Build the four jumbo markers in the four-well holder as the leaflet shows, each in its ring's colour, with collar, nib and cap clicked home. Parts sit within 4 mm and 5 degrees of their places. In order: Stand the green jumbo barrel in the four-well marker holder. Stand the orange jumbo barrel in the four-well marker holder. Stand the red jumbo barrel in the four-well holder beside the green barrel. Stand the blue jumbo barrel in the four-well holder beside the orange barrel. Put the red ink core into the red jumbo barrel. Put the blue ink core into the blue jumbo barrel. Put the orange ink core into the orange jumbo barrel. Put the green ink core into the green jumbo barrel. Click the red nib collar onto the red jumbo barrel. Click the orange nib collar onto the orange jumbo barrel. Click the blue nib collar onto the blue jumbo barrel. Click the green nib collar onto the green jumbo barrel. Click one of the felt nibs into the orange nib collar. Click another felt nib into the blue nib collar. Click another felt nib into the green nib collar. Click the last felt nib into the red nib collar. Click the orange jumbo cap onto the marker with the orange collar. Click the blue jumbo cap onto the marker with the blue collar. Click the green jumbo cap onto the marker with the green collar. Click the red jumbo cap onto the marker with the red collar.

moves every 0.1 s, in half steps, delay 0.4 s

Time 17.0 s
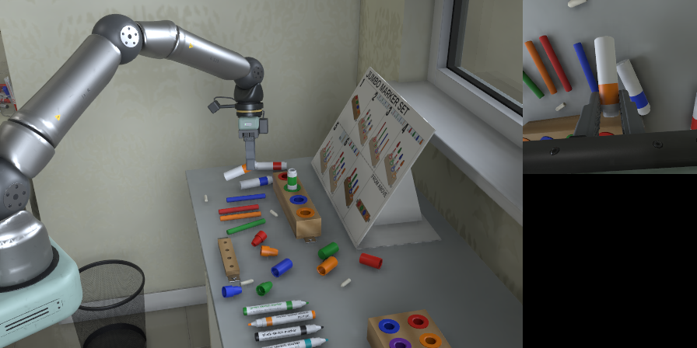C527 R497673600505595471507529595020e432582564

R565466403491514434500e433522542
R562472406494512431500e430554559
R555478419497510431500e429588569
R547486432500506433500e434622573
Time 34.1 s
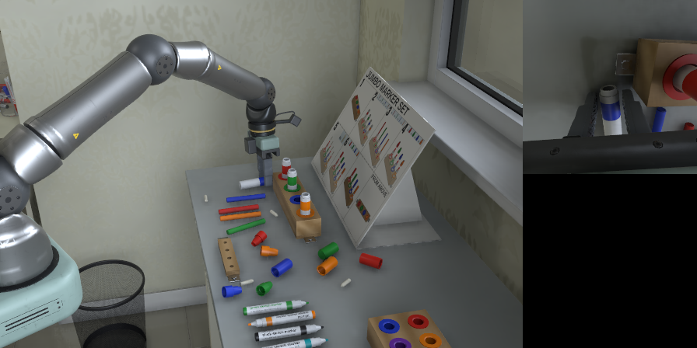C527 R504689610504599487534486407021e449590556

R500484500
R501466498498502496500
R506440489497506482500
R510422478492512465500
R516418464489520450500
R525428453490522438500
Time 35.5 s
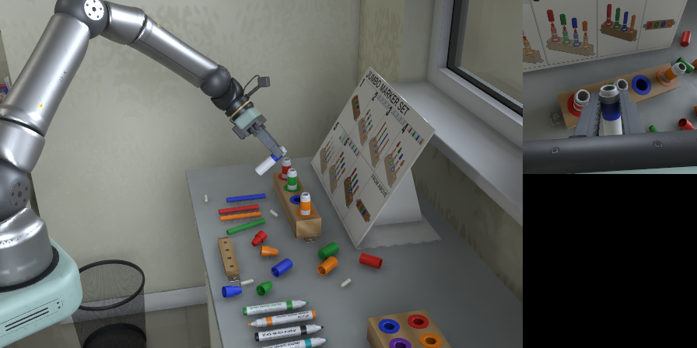C527 R515659589569566470487470405021e417568562

R520496459507502447500
R518502465507500449500
R511506473505498458500
R508512481504498470500
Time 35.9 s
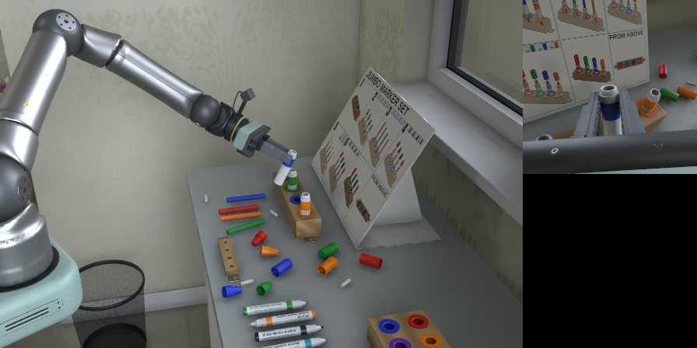C527 R521656576588534467471483406021e399581576

R506512489503500484500
R503510497
R501506498500500500500
hold
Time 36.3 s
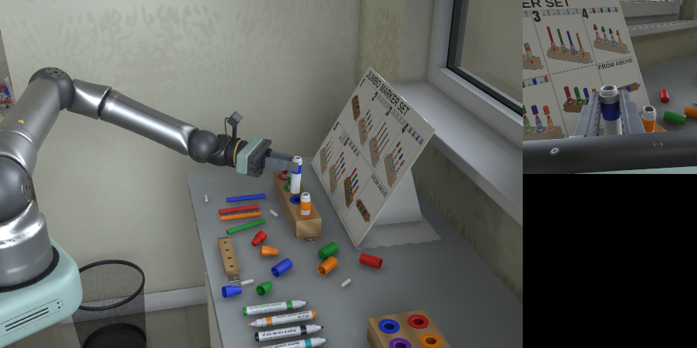C527 R524656569595504469469498405021e385616588

hold
hold
R500504500
R500508500
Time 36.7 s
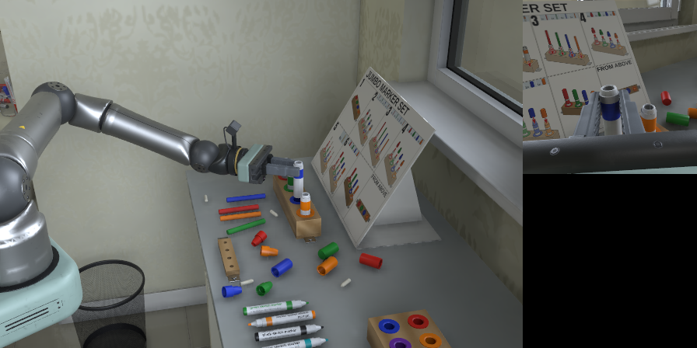C527 R525658568595500469469500405021e385624589

R500512500
R500514500
R500518500
R498522499
R498526499
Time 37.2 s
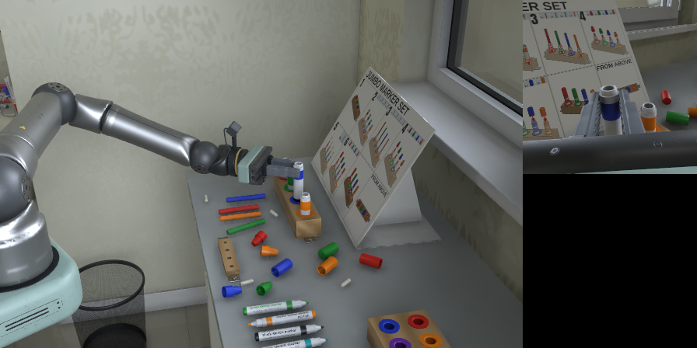C527 R525659568595500469469500405021e385625589

R500530500
R500528500
R500524500
R500518500
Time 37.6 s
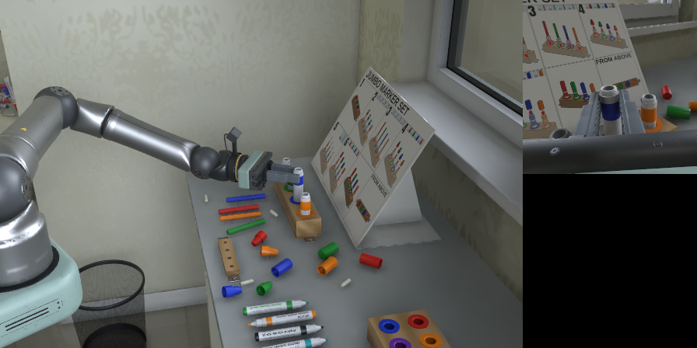C527 R525663568595500469469500405021e385628589

R500510500
R500504500
hold
hold
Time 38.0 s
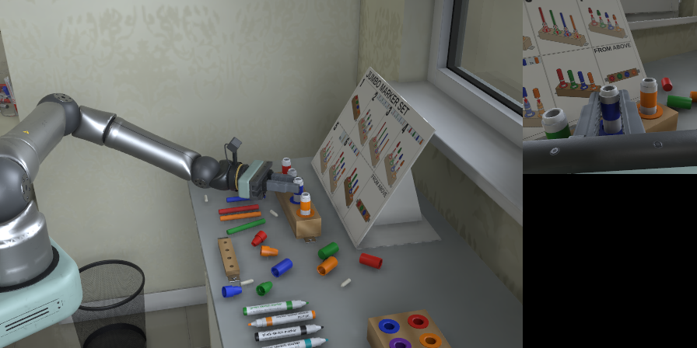C527 R525669568595500468468500405021e386632589

R500502500499500502514
hold
hold
hold
hold
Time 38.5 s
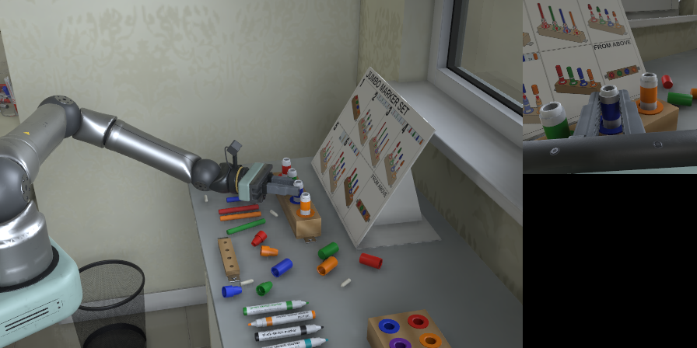C527 R525670568595500469469500405021e387633589

hold
hold
R492494504500500503500
R481486508500498513500
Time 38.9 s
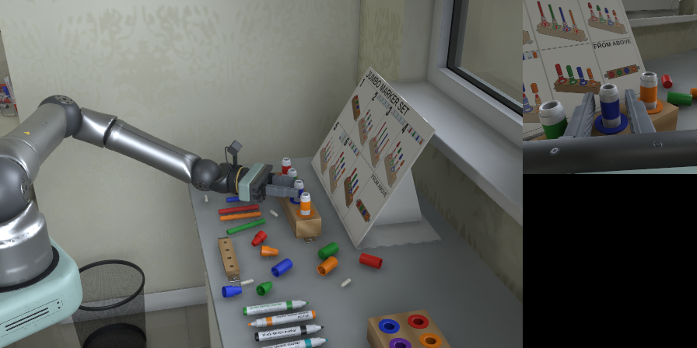C527 R525671568595500469469500405035e387632589

R471484510499496533500
R467488509500496551500e508342483
R466494511499494558500e529318464
R464498512501492560500e553314440
R464502512501490560500e580316413
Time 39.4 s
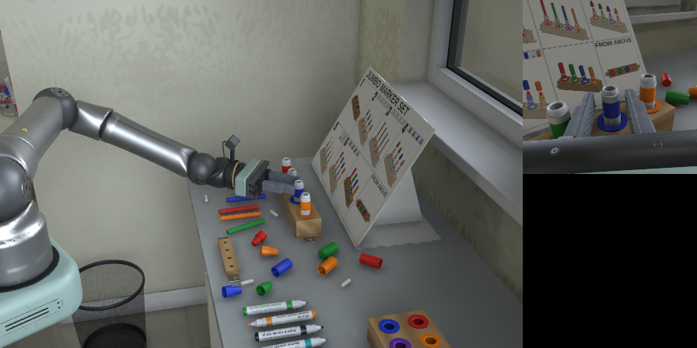C527 R522669569595508470470497405035e385628589

R464506512502488558491
R464510512502488555500
R465510515503486554500
R468514515506484553500
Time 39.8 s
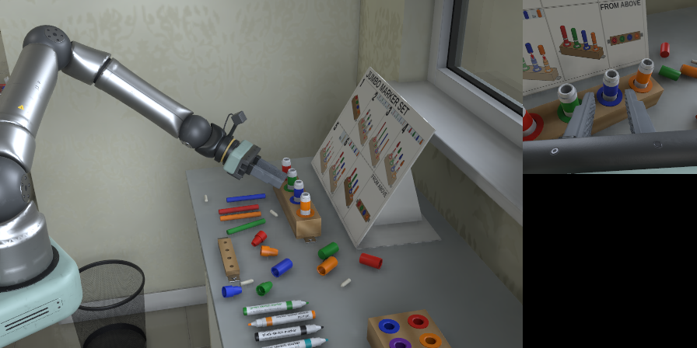C527 R514668572584548474479486403035e390591581

R470520512506484553500
R471528510507482555500
R471532510510480554500
R477536507512482553500
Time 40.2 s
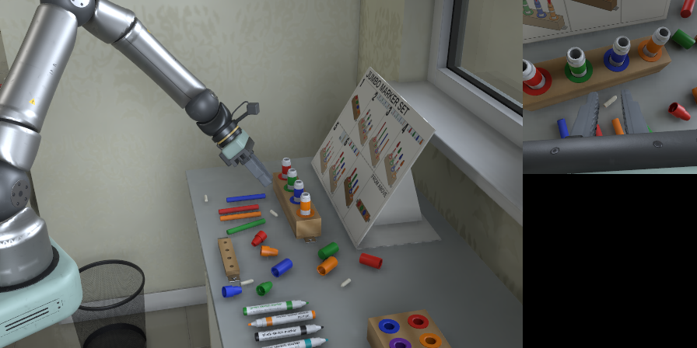C527 R506670575560579483496482402026e413561557

R481542508511484547500
R488536506509488533500
R494526501
R497516500502500504500
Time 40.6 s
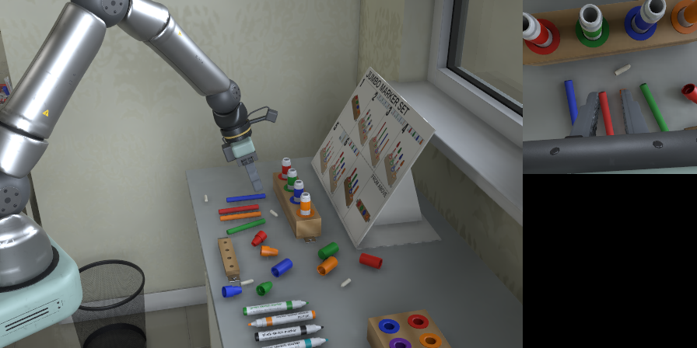C527 R500674577530595494514489402026e433556537

hold
hold
hold
R500512500
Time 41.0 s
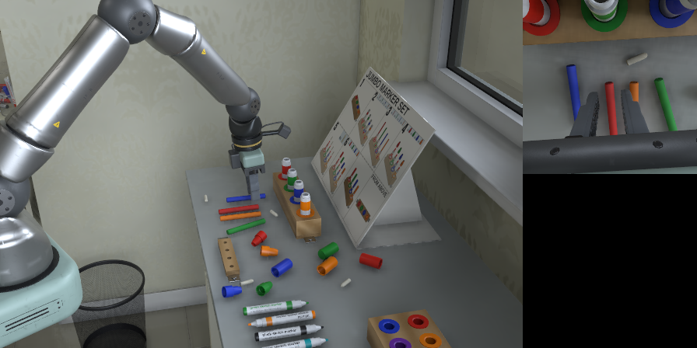C527 R497681579507600501524500403026e446562529

R503522500
R503526500
R502524501
R502520501
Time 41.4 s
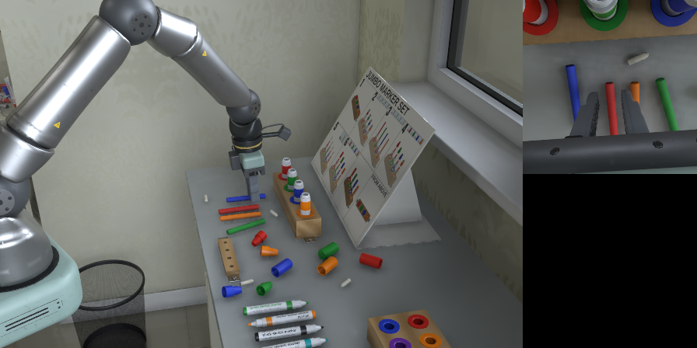C527 R497682579507600502524500403026e447562529

R502514501
R500510500
hold
hold
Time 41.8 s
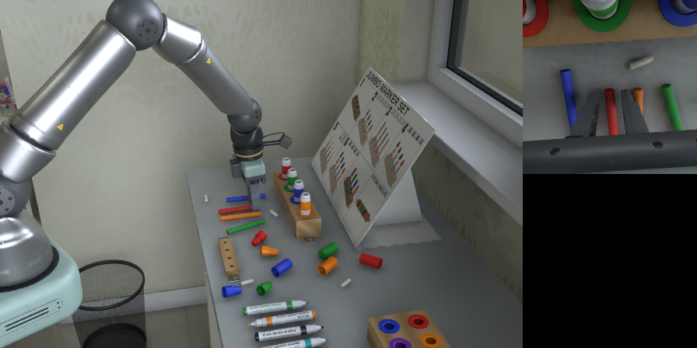C527 R498688579507600502523500403026e449565531

R501500498500500500474
hold
R500500500
hold
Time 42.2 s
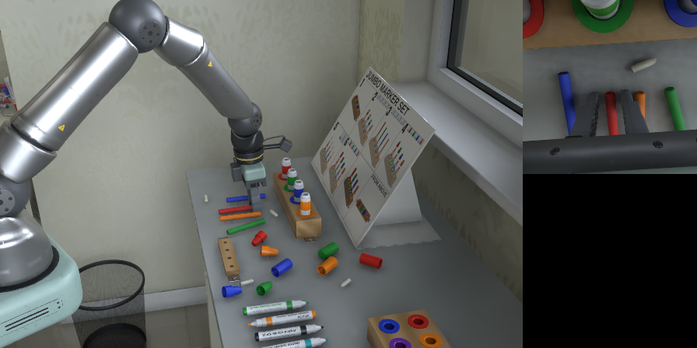C527 R498689579507600502523500403026e450567532

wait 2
R500488500501498498500
R503472503503498493500
R511452509513496472500
R517436517521492455500
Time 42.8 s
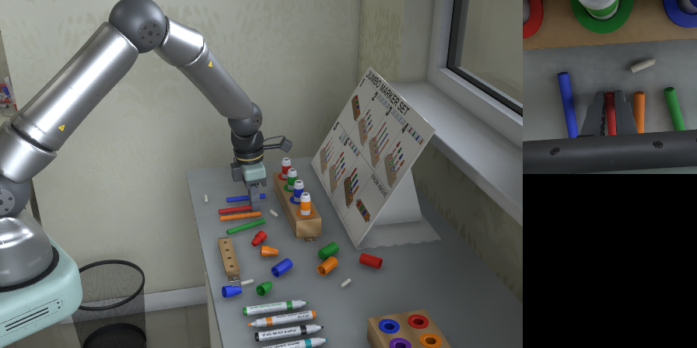C527 R498689579507600502523500403010e450567532

R516436518522492453500
R519446518518494458500
R519450518517494460500
R518452519516496464500
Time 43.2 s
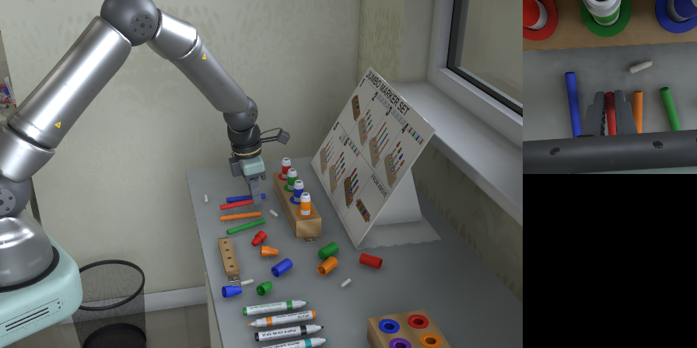C527 R499683580517598506525502403010e445561531

R521450522516496464500
R527444524515496458500e399526588
R529434528519496451500e402540591
R535428530521496442500
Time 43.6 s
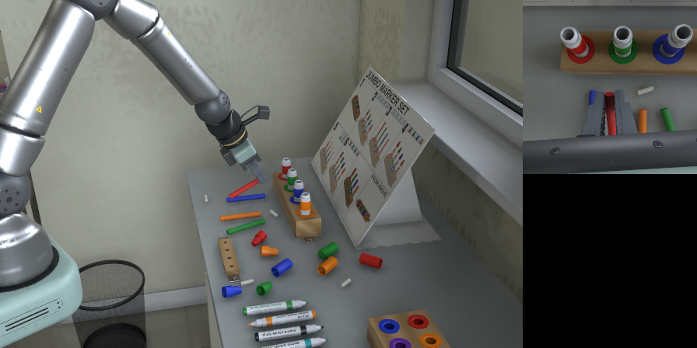C527 R503671584547585522532507406010e426552537

R538424536523496433500
R538432536523496429500
R533444529525496428500e456650600
R524466522520498439500e478636575
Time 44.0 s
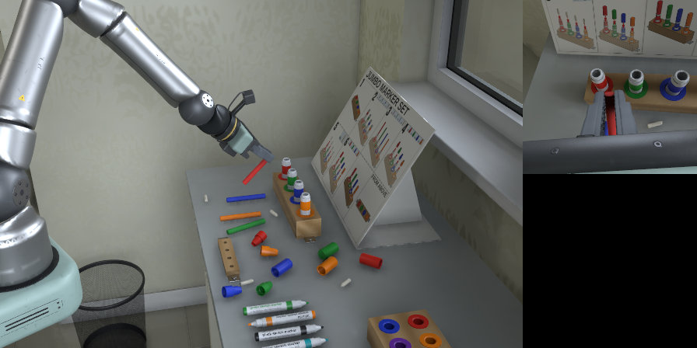C527 R508658589569564535538509408010e405557555

R516488513514500457500
R509502505509502476500
R506512499503502490500
hold
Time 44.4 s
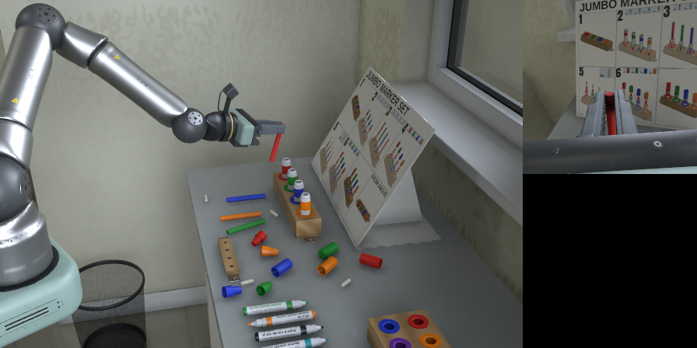C527 R515644596587522544544504410010e390582577

hold
R501504498
hold
hold
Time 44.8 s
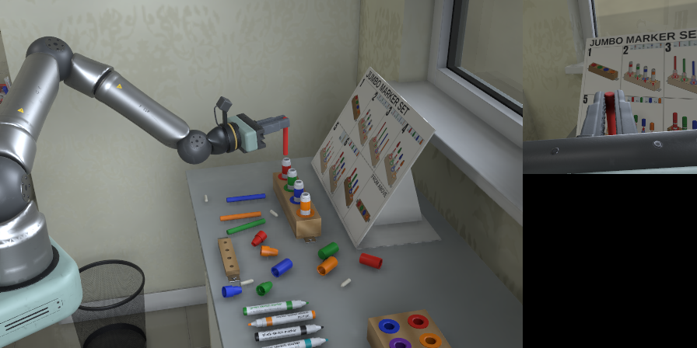C527 R518641599589493545545500411010e389598584

hold
R500504500
R500508500
R500512500
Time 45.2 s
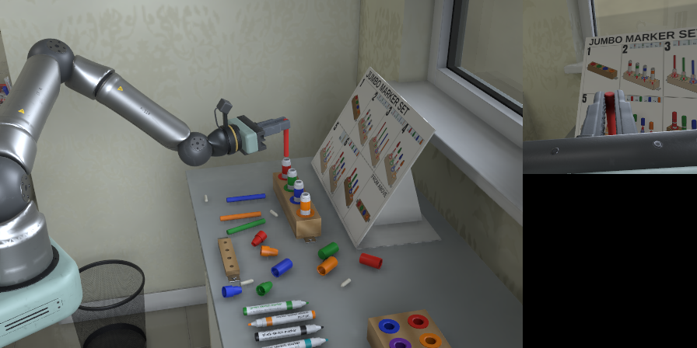C527 R518642599589493545545500411010e390599584

R500512500
R500510500
R500508500
R501506498
hold
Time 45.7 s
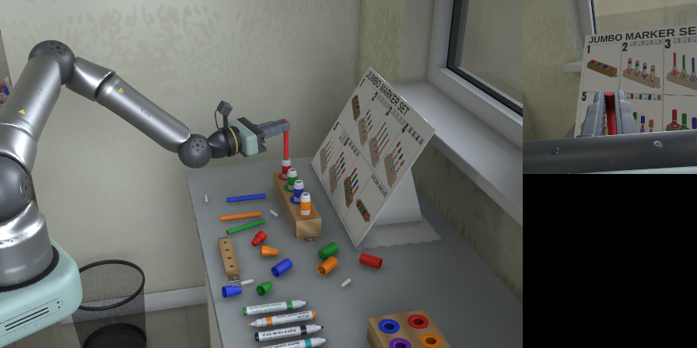C527 R518644599589493545545500411010e390600585

R500500500
hold
R500502500
R500514500
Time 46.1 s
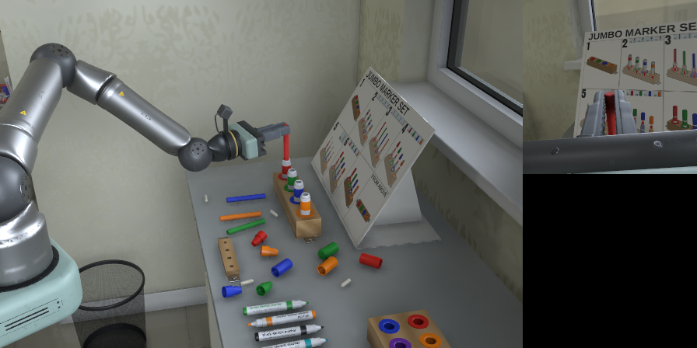C527 R518646599589493545545500411010e390601585

R500528500
R500544500
R500554500
R500554500
R500548500e515530504
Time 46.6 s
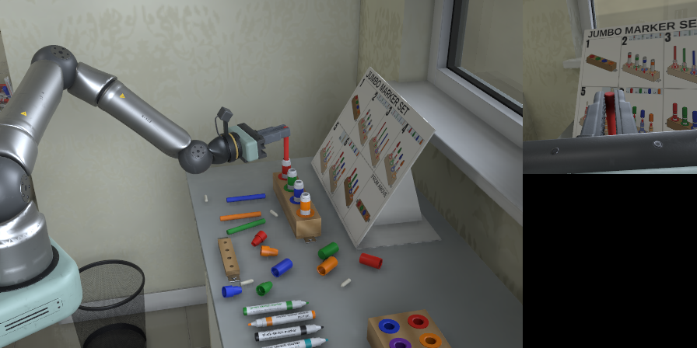C527 R518648599589493545545500411010e390603586

R500536500e507518503
R500520500
R500510500
R500504500
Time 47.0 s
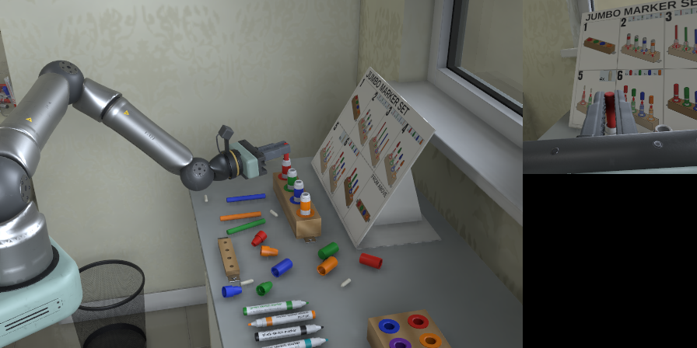C527 R518659598589493545545500411010e392612588

hold
hold
R500500500
hold
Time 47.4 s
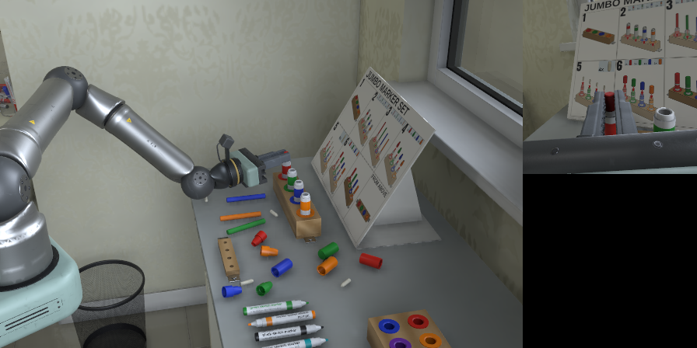C527 R518663599589493545545500411010e394615588

R500500500499500502515
hold
hold
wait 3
R494496498500500503500
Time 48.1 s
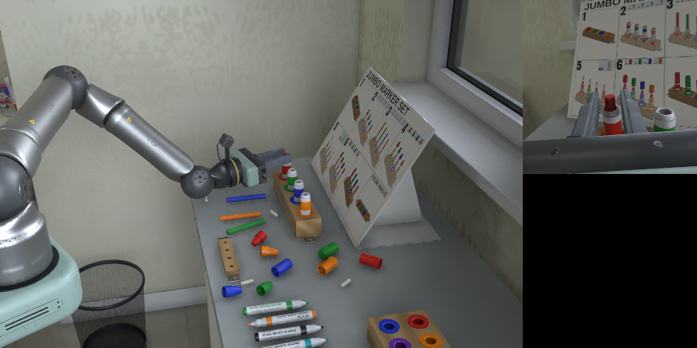C527 R518663599589494545545500411024e393615588

R488492493498500509500
R482492491493500525500
R478500490485502544500
R473508489481504559500
R473518489479504565500
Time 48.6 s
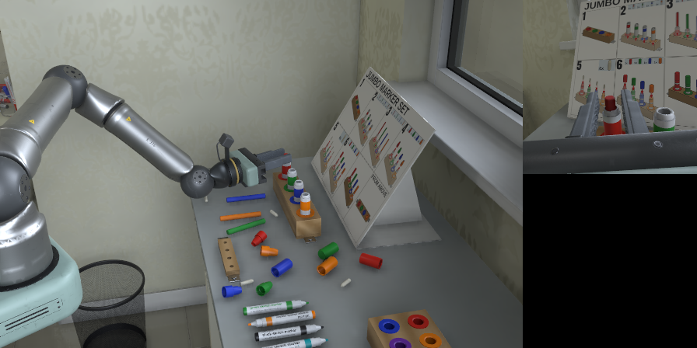C527 R518663599589494545545500411025e393614588

R473526489477504567500
R473530492477506567500
R478526492479506555500
R482522493482504545500
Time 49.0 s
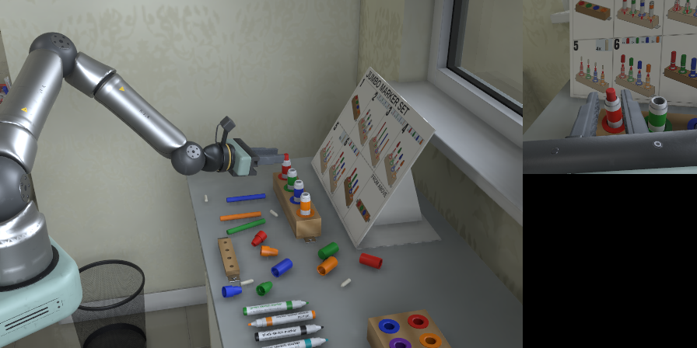C527 R512663596587526543543505410025e393590581

R484524495485504542500
R489520494486506537500
R490520497484506536500
R488526496482508545500
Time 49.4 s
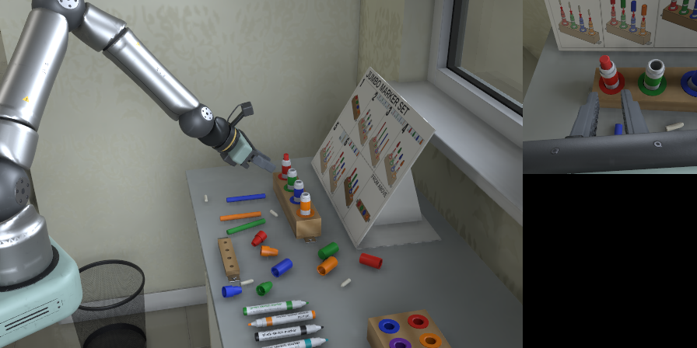C527 R507669594566568531535509407025e408563561

R487530494479508552500
R487530497480508551500
R486528499483506543500
R491524498489504527500
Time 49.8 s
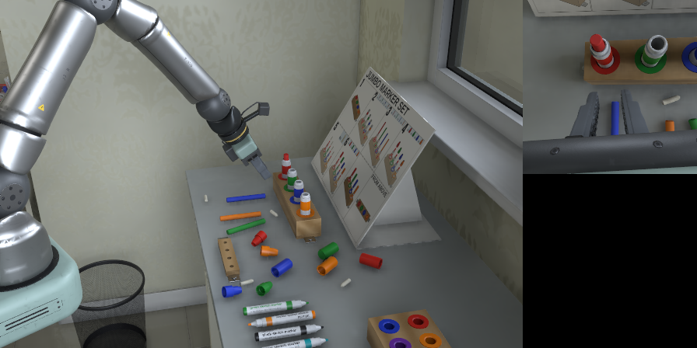C527 R504673593547585521529507405025e429557542

R496518499494502511500
R497510500
hold
hold
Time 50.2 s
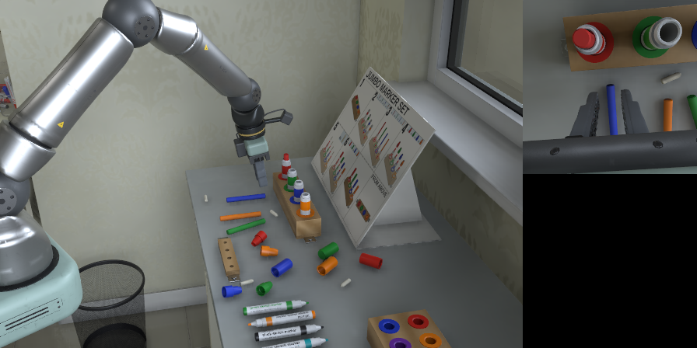C527 R502679592515599505521502402025e448566535

hold
R500512500
R502522501
R502526501
